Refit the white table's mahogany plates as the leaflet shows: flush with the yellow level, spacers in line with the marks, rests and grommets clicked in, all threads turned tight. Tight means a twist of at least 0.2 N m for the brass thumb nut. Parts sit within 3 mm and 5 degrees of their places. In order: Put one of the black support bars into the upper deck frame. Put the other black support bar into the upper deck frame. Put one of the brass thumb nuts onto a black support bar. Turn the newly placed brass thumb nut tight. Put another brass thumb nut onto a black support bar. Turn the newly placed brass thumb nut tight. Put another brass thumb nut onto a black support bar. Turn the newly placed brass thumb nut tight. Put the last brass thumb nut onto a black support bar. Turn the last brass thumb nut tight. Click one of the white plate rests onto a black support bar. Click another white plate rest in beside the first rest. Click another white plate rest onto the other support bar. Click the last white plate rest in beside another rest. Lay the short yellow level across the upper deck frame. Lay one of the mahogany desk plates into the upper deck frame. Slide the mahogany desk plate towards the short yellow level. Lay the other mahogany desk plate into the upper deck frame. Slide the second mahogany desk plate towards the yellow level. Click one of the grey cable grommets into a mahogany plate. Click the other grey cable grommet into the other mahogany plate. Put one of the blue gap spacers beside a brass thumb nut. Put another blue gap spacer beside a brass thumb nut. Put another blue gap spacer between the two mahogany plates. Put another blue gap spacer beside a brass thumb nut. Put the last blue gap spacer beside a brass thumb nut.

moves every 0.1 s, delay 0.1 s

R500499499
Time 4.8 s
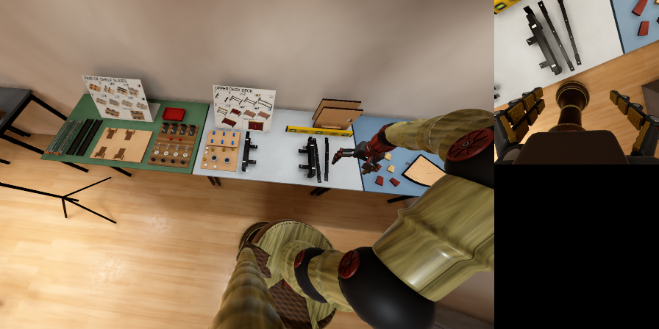C566 R629684328500600499590500456132e585542267

B502501502
B506502507
B512504513
B519506520
R499499501 B525509527
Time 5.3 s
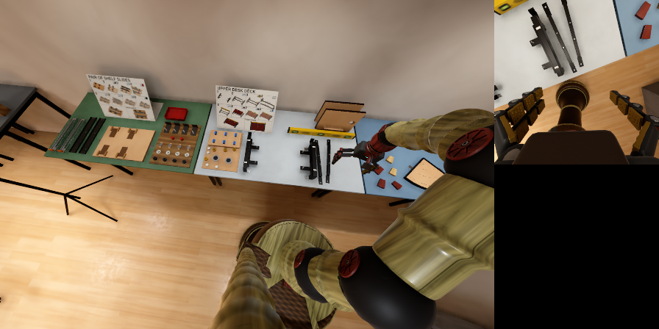C566 R629684329500600500590500456132e585542267

B529511533
B533513537
B536514540
B538514542
B539515543
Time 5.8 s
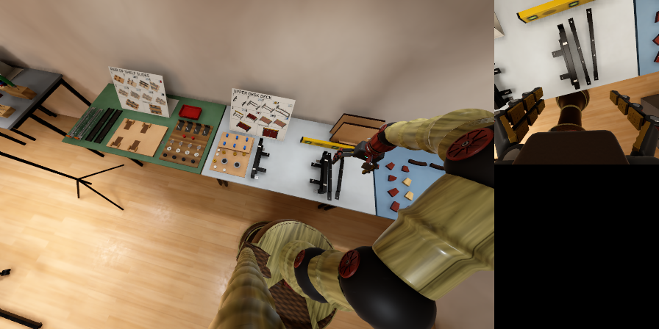C566 R629685328500600499590500456132e585542265

B539515543
B538514541
B535513538
B531511534
B526510529
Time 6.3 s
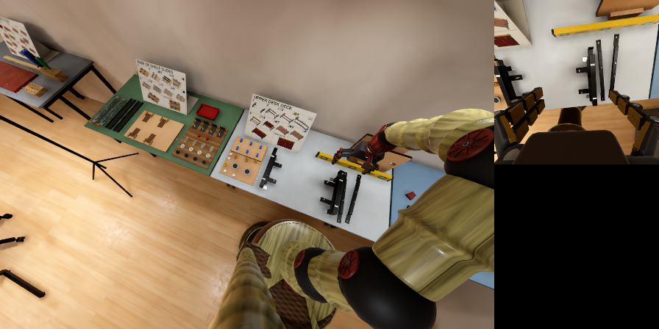C566 R628685327500600499590500456132e584542264

B521508523
B516506517
B509503510
hold
hold
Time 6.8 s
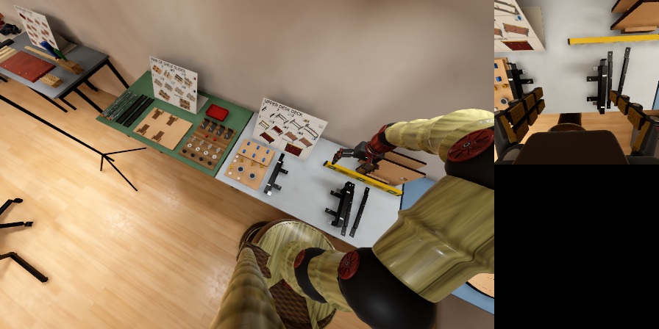C566 R629684327500600499590500456132e584542265

hold
hold
hold
R504506494500500500460
R508512486500500500460
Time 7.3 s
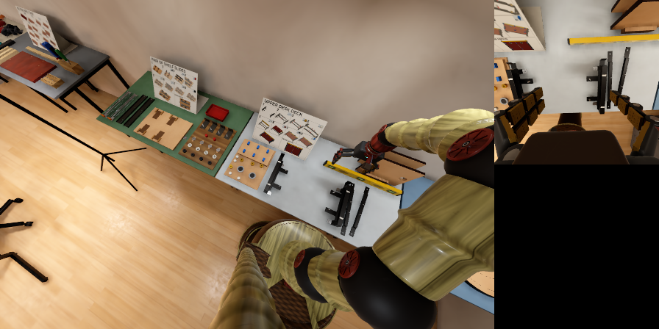C566 R629685328500600499590500456132e585542267

R513521475500499500460
R518527469
R523536461501499499460
R527541457501499499460
R529544454500499499460
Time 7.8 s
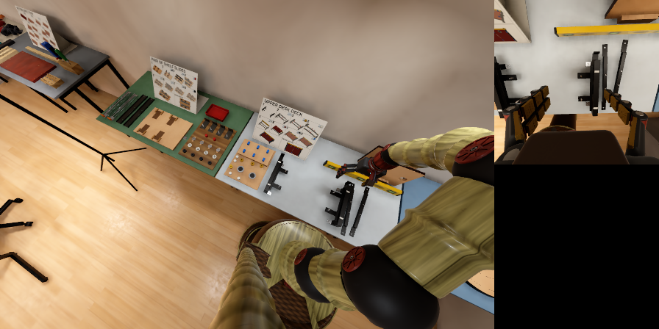C566 R638699314499600500590501457110e592546266

R529545454500499499460
R528545454500499499460
R528545454500499499460
R526545455499499499460
R523546460499499498462
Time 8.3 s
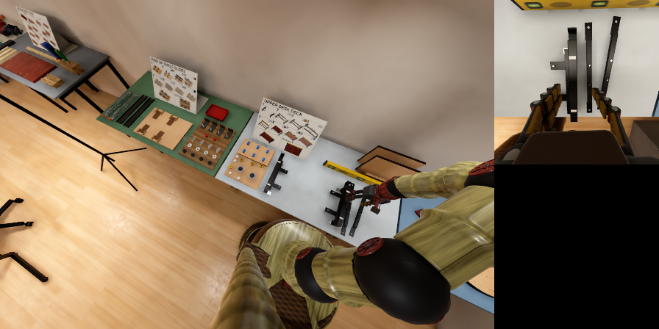C566 R652723291499600500591502459064e610559264

R517544472
R510540483
R503530493
R500521498
R499510500
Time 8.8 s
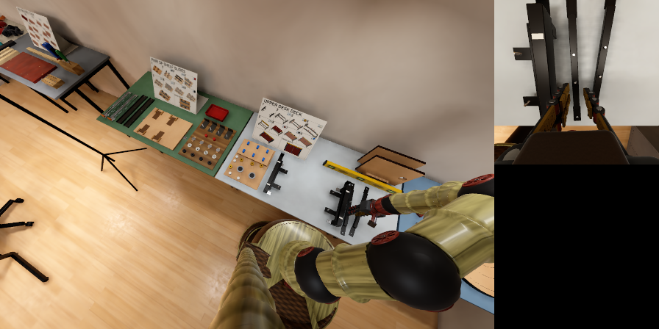C566 R658743281499600500591500459030e624575263

hold
hold
hold
hold
hold
R498498500
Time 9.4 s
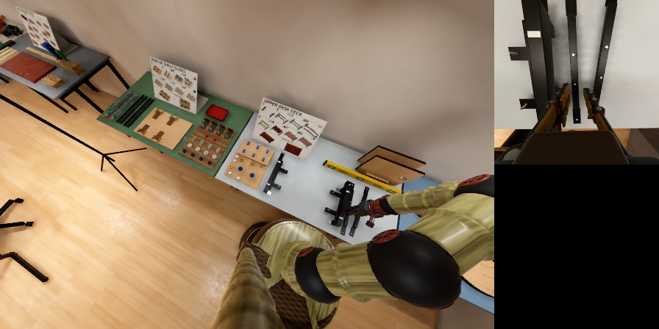C566 R658745281500600500591500459030e625578263

R498497500
hold
hold
hold
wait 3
R498505501
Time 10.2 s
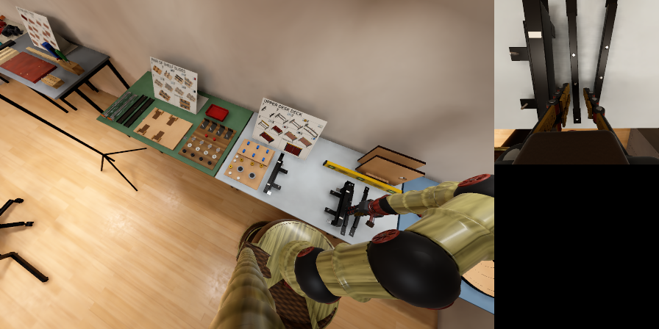C566 R658745281500600500591500459030e625577263

R497513502
R496519501500500501500
R499519500
R499517499
R499514500
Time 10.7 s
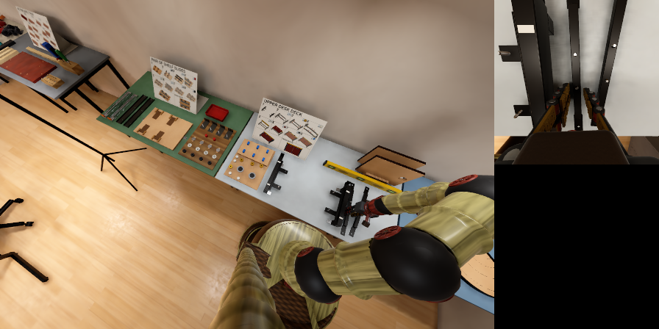C566 R657753281499600499591501460030e628583265

R498507499
hold
hold
R499498500500500499470
R499499500
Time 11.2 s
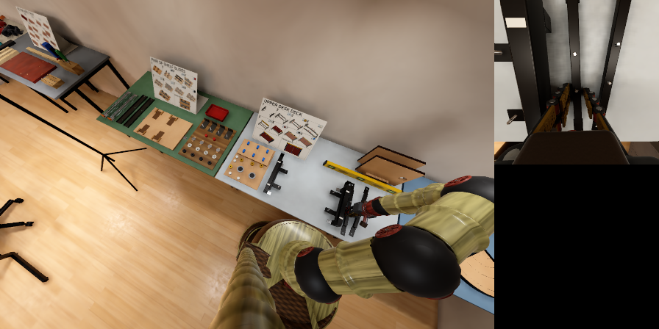C566 R657756281499600500591500459030e629587266

hold
hold
hold
hold
hold
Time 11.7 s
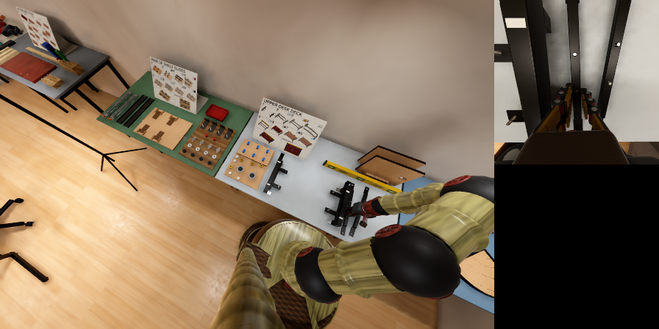C566 R657756281500600499591500460018e629587266

hold
hold
hold
hold
hold
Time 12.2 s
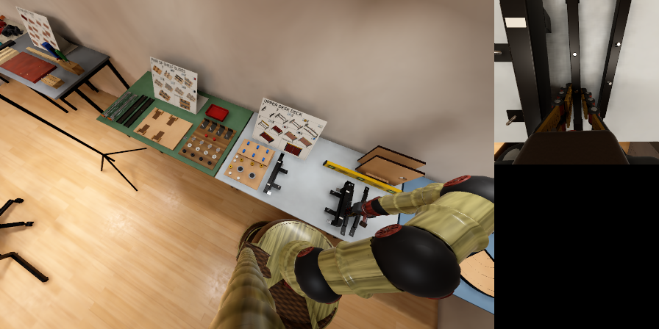C566 R657756281500600499591500460017e629587266

R499488500
R499477500
R499463500
R498454499500497501500
R499444500500487500500
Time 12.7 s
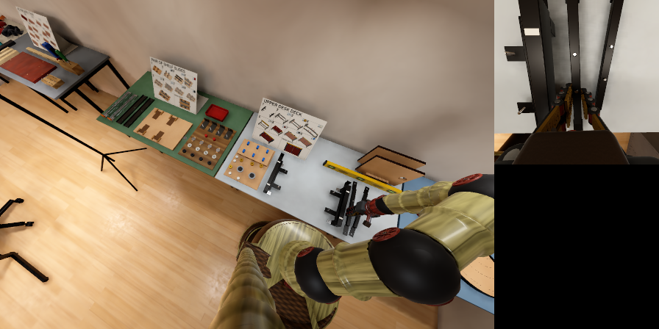C566 R657747281500600499592500460017e626580265

R498440502500476500500
R489442511500466500500
R478450523500461501500
R463469537499460501500
R454485548500462501500
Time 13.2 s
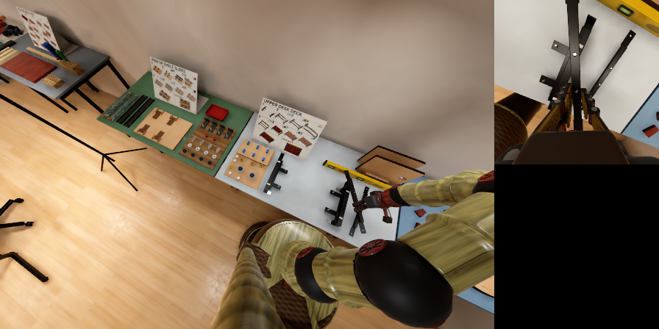C566 R652720288500600500600500509017e612559261

R449496552500463501500
R449498553501464501500
R449498551501465501500
R452499548502466501500
R459503540502469501500
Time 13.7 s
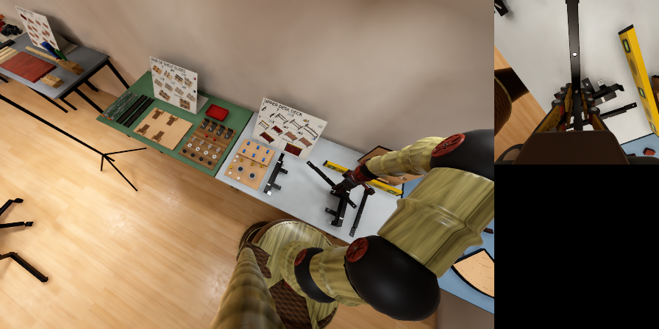C566 R627718313501600498574501567017e597556274

R468509531501473501500
R482514518501480501500
R494516507501486501500
R500511499
R500503498501498501500
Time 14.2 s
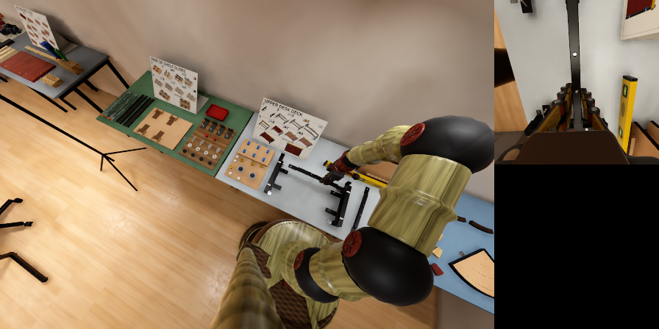C566 R617725323500600499545501589017e592561283

R500497499
hold
hold
hold
hold
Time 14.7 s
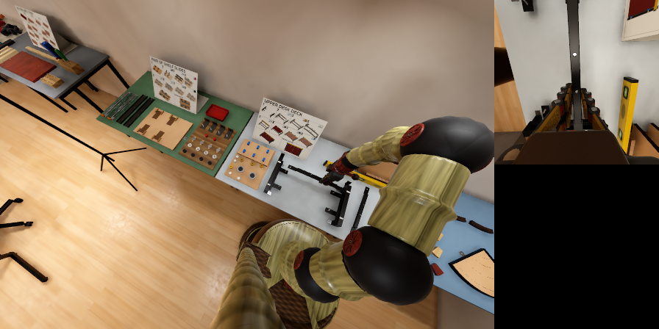C566 R617725324500600499544500590017e592562284

hold
hold
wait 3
R501498498
hold
hold
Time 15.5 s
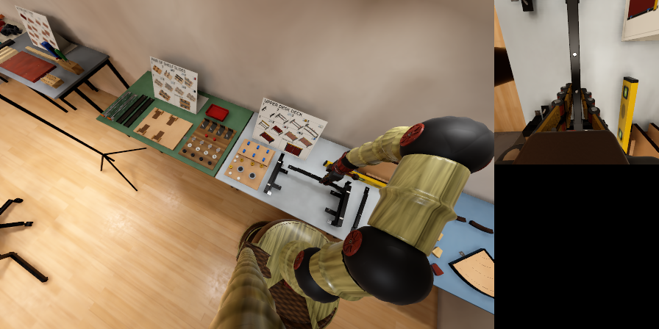C566 R617725324500600499544500590017e592562284

hold
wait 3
R499506499
R498515499
R496525500
R495528502
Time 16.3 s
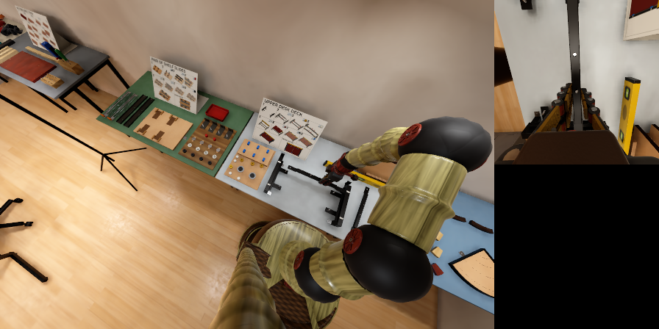C566 R617728324500600499544501590017e593564286

R494527502
R494521501
R496514500
R498510499
R499505499
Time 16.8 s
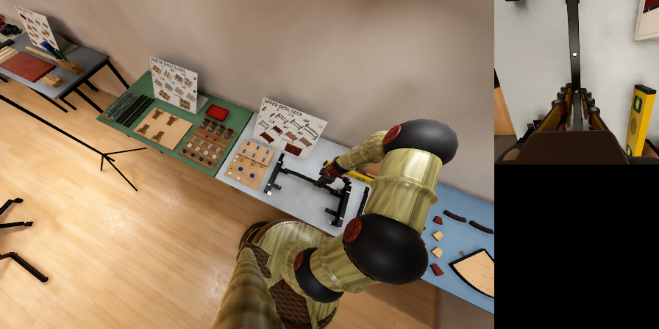C566 R614741324500600499544501590017e595574292

hold
R500498499
hold
hold
R500503499
R500507499
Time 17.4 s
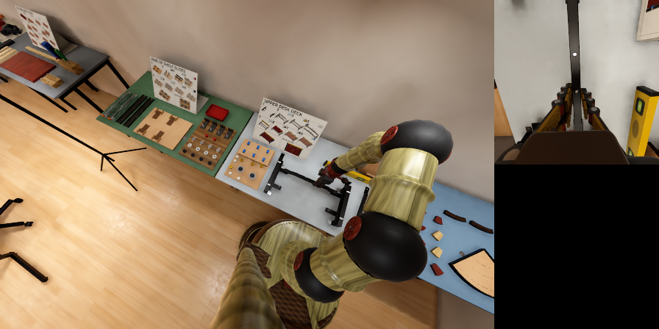C566 R614743325500600500544500590017e595575293

R500509498
R501507499
R500504499
R500500499
hold
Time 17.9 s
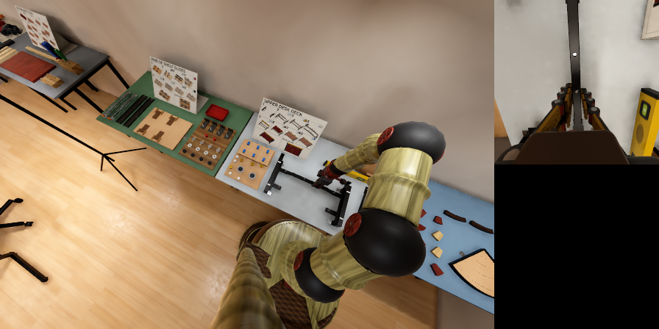C566 R614747325500600499544500590017e596579295

hold
R500499499500500500523
hold
hold
hold
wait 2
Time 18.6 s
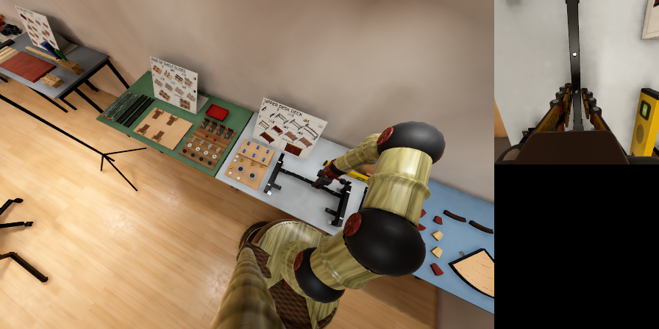C566 R614747325500600499544501590025e596579295

hold
hold
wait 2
R500490499
R500480499500502500500
R501468498501509500500
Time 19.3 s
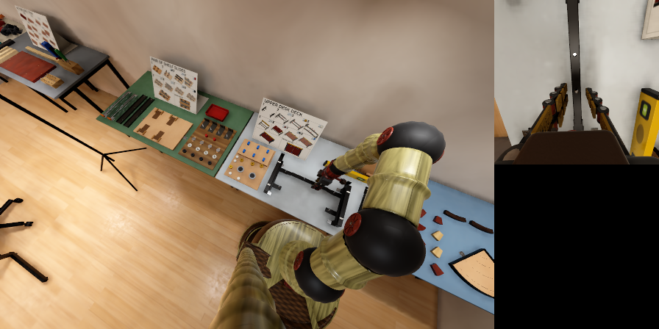C566 R614746324500600499544501590040e596578295

R504463494500517500500
R519466484500525500500
R535475472500530501500
R546486463500532501500
R551494459499531500500
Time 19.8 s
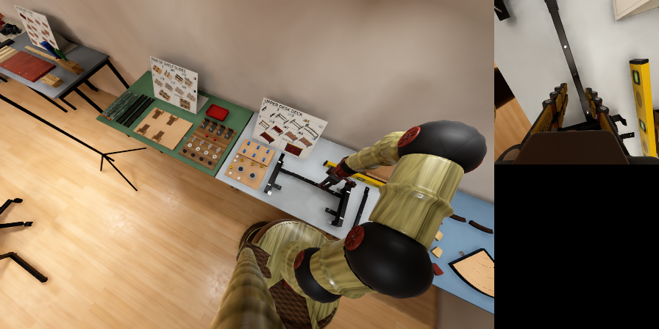C566 R622731319500600500571500571040e598566284

R551498458499530500500
R551499458499530500500
R551499457499530499500
R551499457499530499500
R550499458499530499500
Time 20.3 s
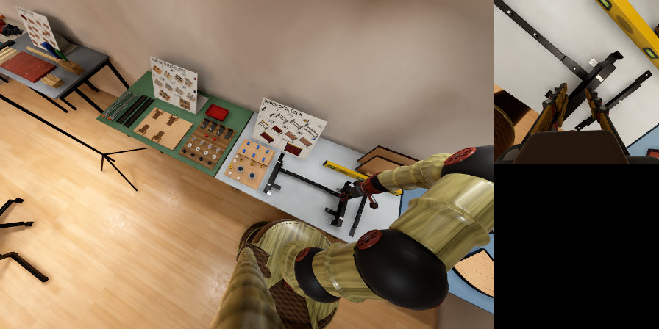C566 R646730299499600500597501524040e612566271

R550501459499530499500
R546508462499531499500
R540515466499531499500
R525524478499527499500
R512530489499521499500
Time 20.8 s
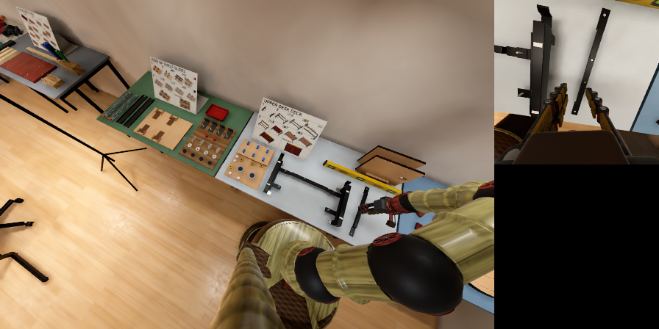C566 R670733280499600501596501470040e626571259

R501528497499515499500
R499519500500510499500
R498509500500505499500
hold
hold
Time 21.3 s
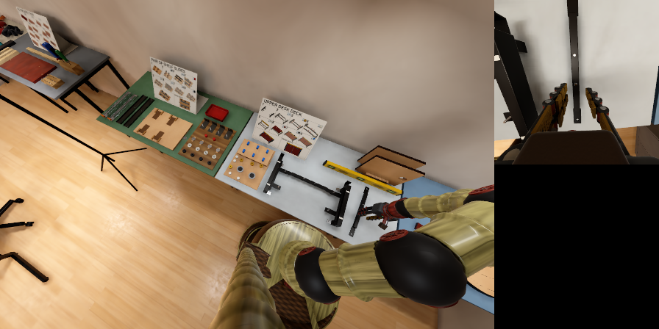C566 R673745277499600500585501447040e632581259

hold
hold
hold
R498498500
R498498501
hold
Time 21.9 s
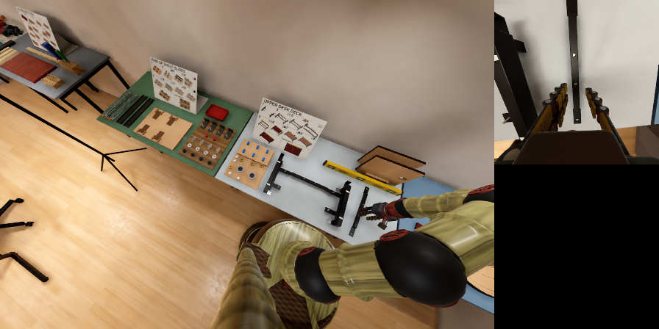C566 R673745278499600500585500448040e632581259

hold
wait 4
R497506500
R497513500
R497519500
R499519500
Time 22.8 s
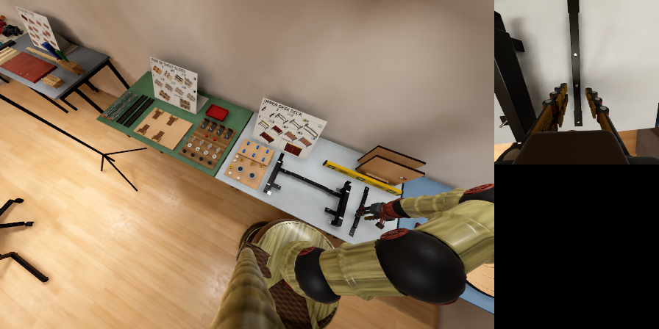C566 R673749278499600500585501448040e633583260

R499517499
R499513499
R498506499
R498501500
hold
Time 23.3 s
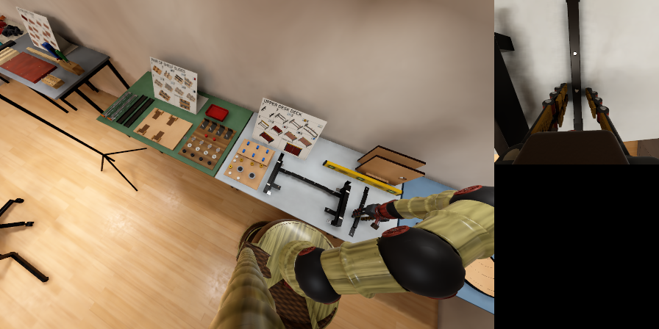C566 R673756278499600500585501448040e636590261

R499498500500500499460
hold
R499498499500500500500
hold
hold
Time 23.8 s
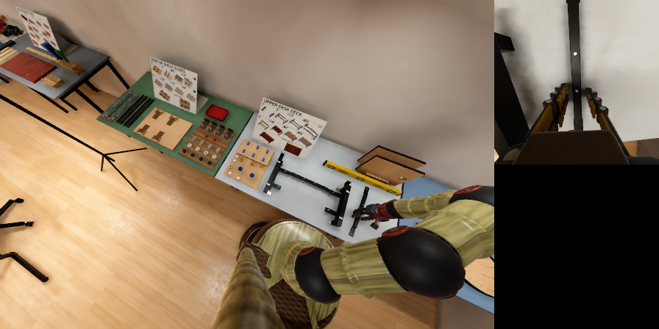C566 R673756278500600500585500448037e636590262

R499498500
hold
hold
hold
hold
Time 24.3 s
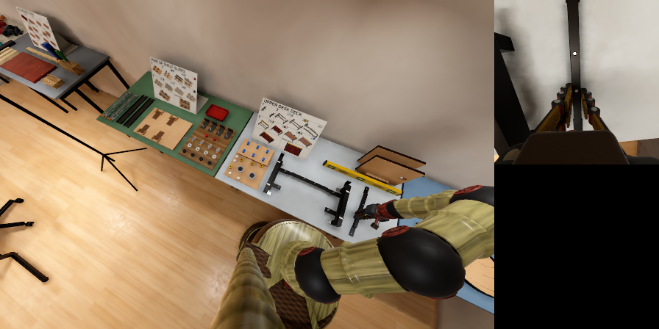C566 R673756278500600500585500448018e636590262

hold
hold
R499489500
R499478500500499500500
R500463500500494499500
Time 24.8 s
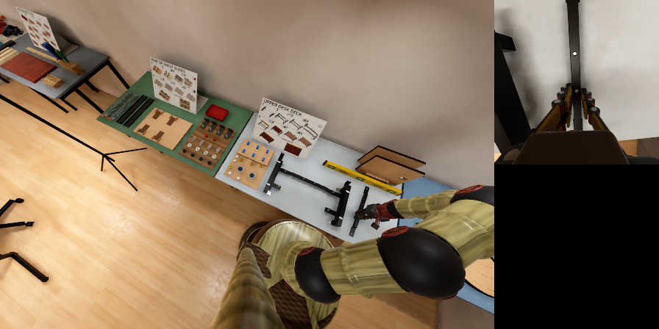C566 R672754278500600500585500448017e635589261

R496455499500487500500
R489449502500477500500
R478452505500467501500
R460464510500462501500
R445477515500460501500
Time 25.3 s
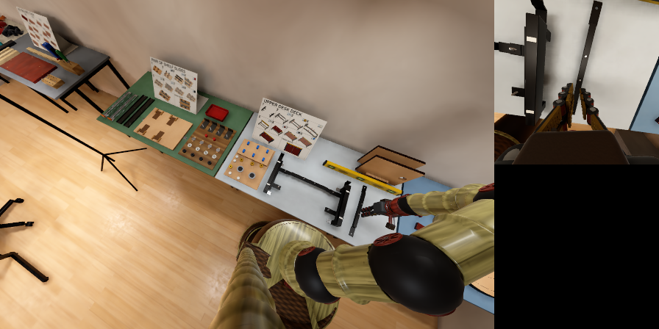C566 R668732280500600500598500482010e625571259

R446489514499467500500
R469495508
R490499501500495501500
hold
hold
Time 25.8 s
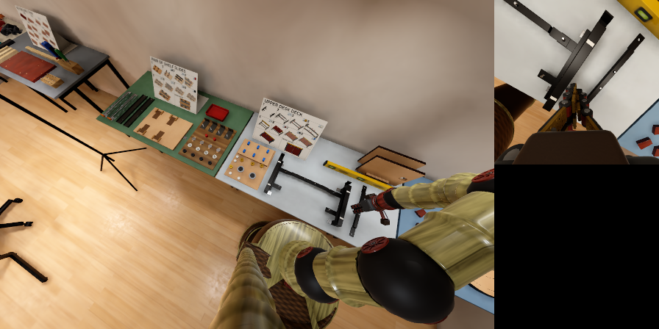C566 R653728284501600500598499518000e615563261

hold
hold
R502502498500505500540
R509507497500510500500
R517513495500516500500
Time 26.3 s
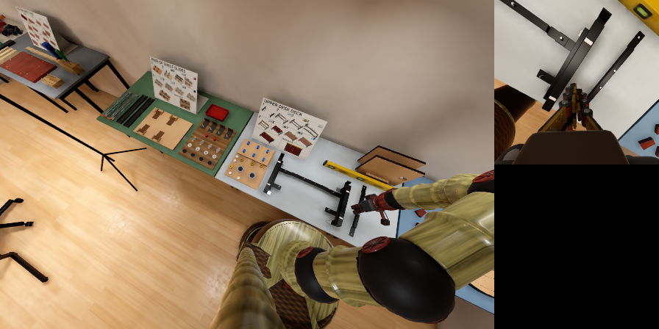C566 R653729283500600500599500514000e616564262

R522517494500521500500
R525520492500526500500
R527522491500529499500
R525520492500527499500
R521517493500522499500
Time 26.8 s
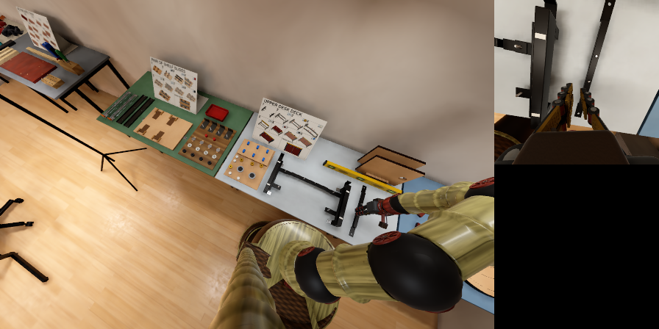C566 R665740280499600500596501472020e625574261

R516511495501516499500
R510507496500512499500
R505502497
R500500499500502499500
hold
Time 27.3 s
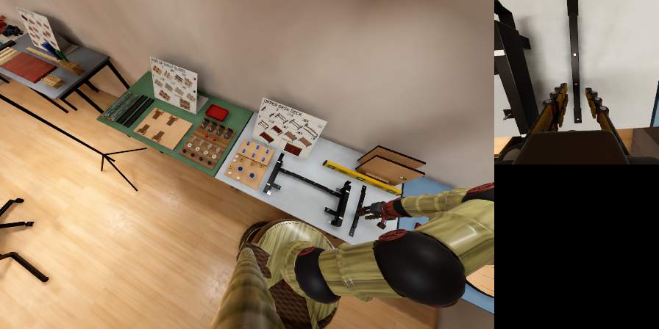C566 R672745278500600500588500452040e631580260

hold
hold
hold
R499498499
hold
R499498499
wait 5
R498505500
R498513501
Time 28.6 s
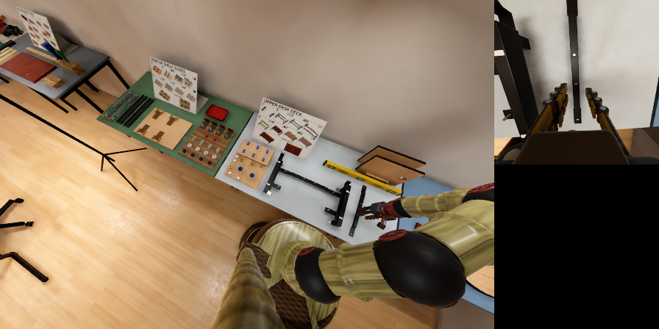C566 R672745278500600500588500452040e631580260

R498520501
R499520501
R498518499
R499513499
R499507499
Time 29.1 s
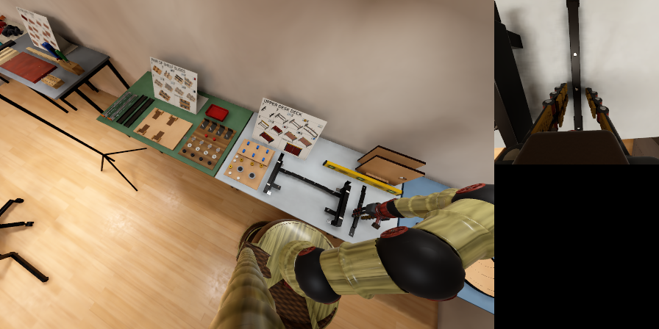C566 R671753279500600500588500452040e634588262

hold
hold
R499497500500500500460
hold
R499498500
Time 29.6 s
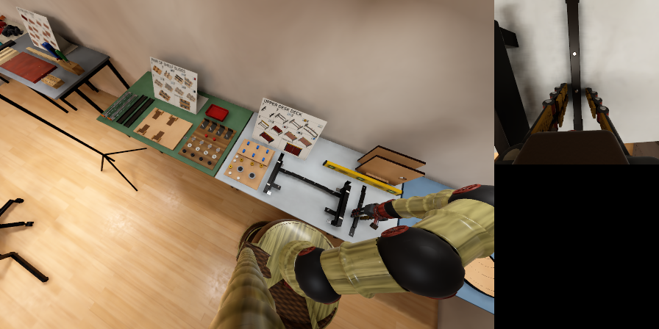C566 R671756278500600500588500452040e635590262

hold
hold
hold
hold
hold
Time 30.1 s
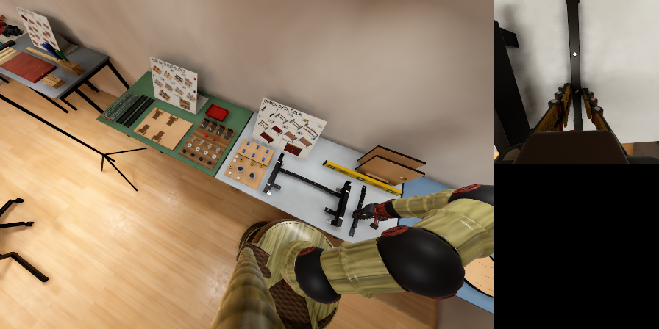C566 R671756279500600500588500452022e635590262

hold
hold
hold
hold
hold
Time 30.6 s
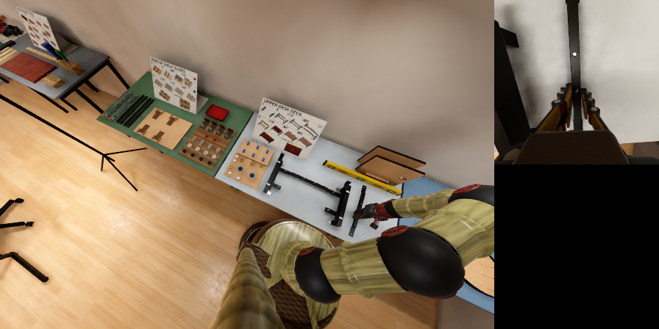C566 R671756279500600500588500452017e635590262

hold
R499489499
R499477499
R499463500
R497455500500497500500
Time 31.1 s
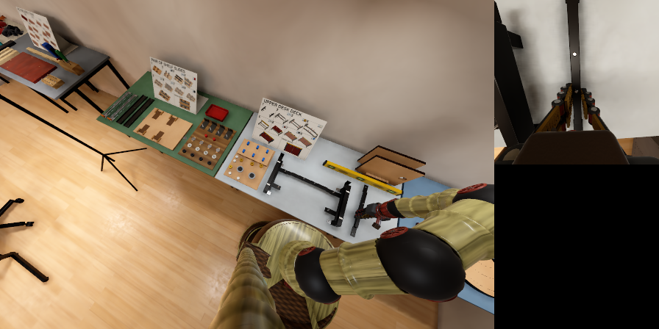C566 R671751278500600500588500452017e633587261

R495448501500486500500
R489448503500473500500
R470459508500464500500
R450473513500460500500
R435486516499459500500
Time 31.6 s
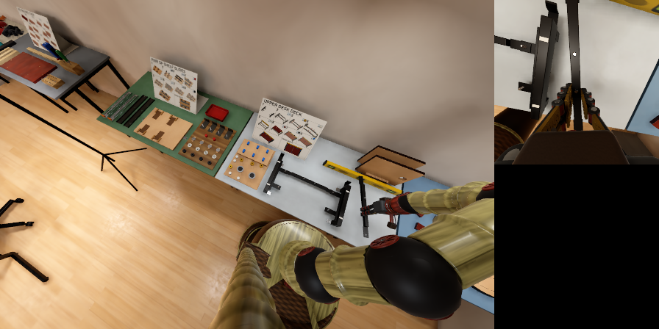C566 R663729281501600500599499489017e622568259

R431492518499460501500
R430495518500460501500
R431496518501461501500
R431496517501462501500
R433496517500463501500
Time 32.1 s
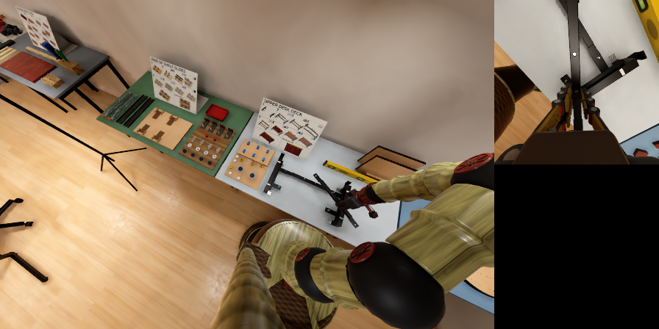C566 R630726290501600500583499556017e604558265

R442496515500468501500
R452497512500473502500
R465497509501480502500
R476498506501487501500
R488498502501493501500
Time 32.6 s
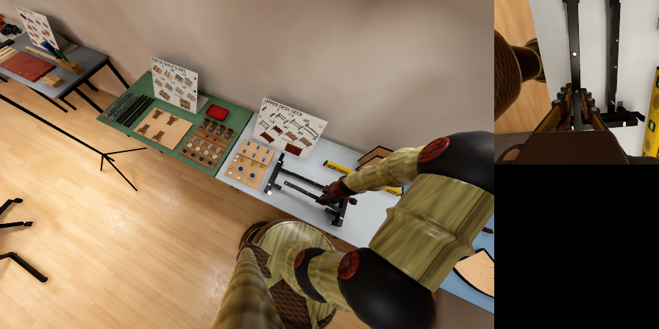C566 R606724296501600500547500588017e589555272

hold
hold
hold
hold
hold
hold
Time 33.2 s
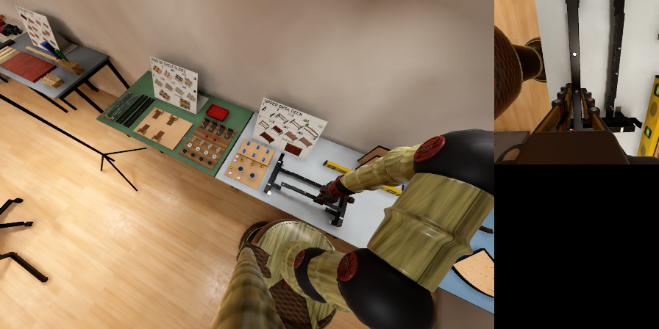C566 R604725297500600500544500590017e587555273

R501499499
hold
hold
hold
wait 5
R499506499
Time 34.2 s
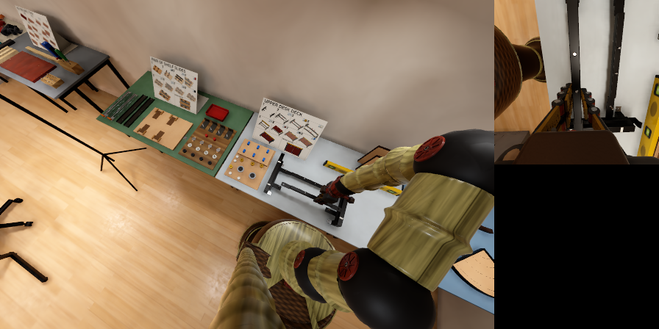C566 R604725297501600500544500590017e588555273

R497515500
R495525501
R494528502
R493526502
R493521501
